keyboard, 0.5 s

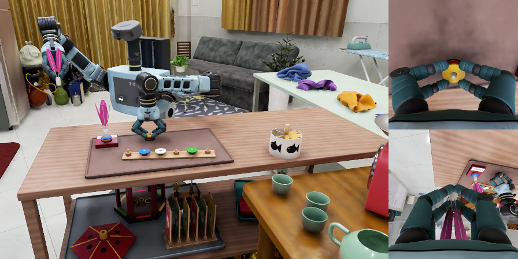R -522 250 1166, 27 79 -55, 90 0 44, 0, tips 19 -5 130, 19 8 130, -19 10 132, -19 -11 132. L -170 478 1095, 0 100 0, -100 0 -7, 14, tips 19 16 109, 19 -15 109, -19 -14 109, -19 16 108. Base. Camera 1332, 0 37 93, 100 0 0

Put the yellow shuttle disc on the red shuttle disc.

L> a1 f5 x3 ring 0 1 1
